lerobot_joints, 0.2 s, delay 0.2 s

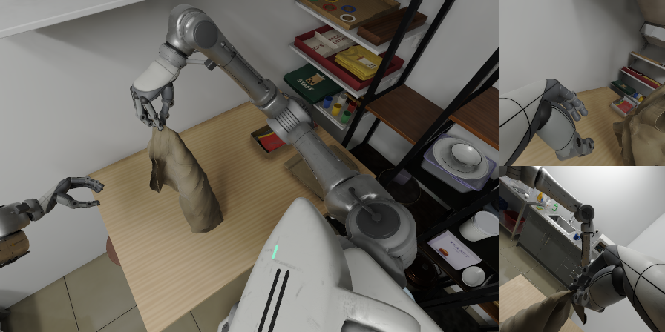R joints 67 32 -16 98 101 -98 -22, 609 -44 608, -3 20 -98, -14 97 20, 0, tips 17 40 135, 30 54 136, 7 57 137, -11 51 132. L joints 84 48 -138 64 47 58 111, 717 200 332, -39 -74 -54, -88 47 0, 40, tips 14 -23 134, 25 -79 136, 7 -78 135, -12 -79 132. Torso joints 940. Base. Camera 114 52 1087, 44 -35 -83, -60 -80 2
{"right_j1.pos": 67.4, "right_j2.pos": 31.7, "right_j3.pos": -15.8, "right_j4.pos": 98.3, "right_j5.pos": 100.6, "right_j6.pos": -97.9, "right_j7.pos": -22.4, "right_grip.pos": 0, "right_thumb_x.pos": 16.7, "right_thumb_y.pos": 40.1, "right_thumb_z.pos": 135.3, "right_index_x.pos": 30.0, "right_index_y.pos": 54.0, "right_index_z.pos": 135.7, "right_middle_x.pos": 6.9, "right_middle_y.pos": 57.1, "right_middle_z.pos": 136.7, "right_ring_x.pos": -11.2, "right_ring_y.pos": 51.2, "right_ring_z.pos": 131.7, "left_j1.pos": 83.8, "left_j2.pos": 47.5, "left_j3.pos": -138.2, "left_j4.pos": 64.1, "left_j5.pos": 47.4, "left_j6.pos": 58.1, "left_j7.pos": 110.6, "left_grip.pos": 38, "left_thumb_x.pos": 14.1, "left_thumb_y.pos": -22.8, "left_thumb_z.pos": 133.6, "left_index_x.pos": 25.0, "left_index_y.pos": -78.7, "left_index_z.pos": 136.0, "left_middle_x.pos": 6.6, "left_middle_y.pos": -78.4, "left_middle_z.pos": 135.2, "left_ring_x.pos": -11.6, "left_ring_y.pos": -79.3, "left_ring_z.pos": 131.6, "t1.pos": 939.5, "forward.pos": 0.0, "left.pos": 0.0, "turn_left.pos": 0.0}

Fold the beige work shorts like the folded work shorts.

{"right_j1.pos": 67.5, "right_j2.pos": 31.7, "right_j3.pos": -15.8, "right_j4.pos": 98.2, "right_j5.pos": 100.7, "right_j6.pos": -98.0, "right_j7.pos": -22.3, "right_grip.pos": 0, "right_thumb_x.pos": 20.6, "right_thumb_y.pos": 70.3, "right_thumb_z.pos": 122.3, "right_index_x.pos": 21.6, "right_index_y.pos": 39.3, "right_index_z.pos": 129.2, "right_middle_x.pos": 5.7, "right_middle_y.pos": 46.5, "right_middle_z.pos": 131.4, "right_ring_x.pos": -11.2, "right_ring_y.pos": 52.0, "right_ring_z.pos": 131.7, "left_j1.pos": 83.8, "left_j2.pos": 47.5, "left_j3.pos": -138.2, "left_j4.pos": 64.1, "left_j5.pos": 47.4, "left_j6.pos": 58.0, "left_j7.pos": 110.6, "left_grip.pos": 38, "left_thumb_x.pos": 14.5, "left_thumb_y.pos": -22.4, "left_thumb_z.pos": 133.6, "left_index_x.pos": 25.0, "left_index_y.pos": -78.7, "left_index_z.pos": 136.2, "left_middle_x.pos": 6.4, "left_middle_y.pos": -79.0, "left_middle_z.pos": 134.5, "left_ring_x.pos": -11.6, "left_ring_y.pos": -79.2, "left_ring_z.pos": 131.5, "t1.pos": 939.6, "forward.pos": -0.2, "left.pos": 0.0, "turn_left.pos": 0.0}
